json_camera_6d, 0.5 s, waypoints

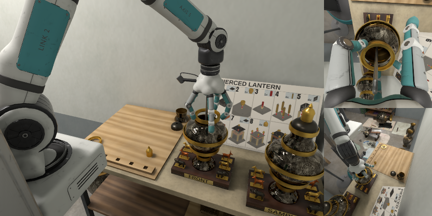R 158 19 757, 5 88 48, 97 -16 20, 85, tips 0 -50 146, 95 -31 143, 29 40 146, -30 42 146, -97 -31 142. Base. Camera 641, -5 -88 -48
{"arm": {"position": [0.158, 0.019, 0.757], "rotation": [-0.248, -0.451, 0.857, 0.967, -0.159, 0.197], "gripper": 0.085, "thumb": [0.000, -0.050, 0.146], "index": [0.095, -0.031, 0.143], "middle": [0.029, 0.040, 0.146], "ring": [-0.030, 0.042, 0.146], "little": [-0.097, -0.031, 0.142]}, "base": [0.000, 0.000, 0.000]}

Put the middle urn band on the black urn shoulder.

{"arm": {"position": [0.156, 0.022, 0.758], "rotation": [-0.241, -0.451, 0.860, 0.969, -0.162, 0.187], "gripper": 0.071, "thumb": [0.000, -0.044, 0.145], "index": [0.099, -0.032, 0.140], "middle": [0.026, 0.036, 0.145], "ring": [-0.025, 0.036, 0.145], "little": [-0.097, -0.031, 0.142]}, "base": [0.000, 0.000, 0.000]}
